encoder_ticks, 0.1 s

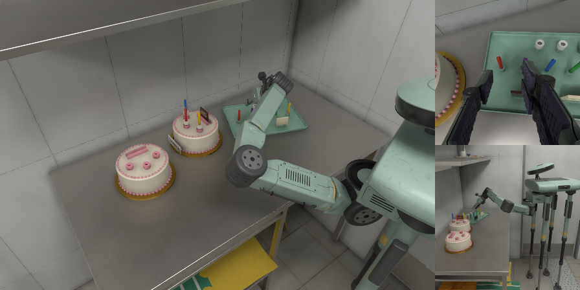R joints -43 109 73 116 100 68 -49, 753 -217 163, 61 -33 -72, -53 -85 -6, 38. Torso joints 592. Base. Camera 174 712 897, 48 -57 -67, -77 -64 0
1560,3287,2875,3371,3183,2825,1491,38,592,0,0,2048

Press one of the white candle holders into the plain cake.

1666,3298,2938,3306,3224,2840,1402,38,593,0,0,2048
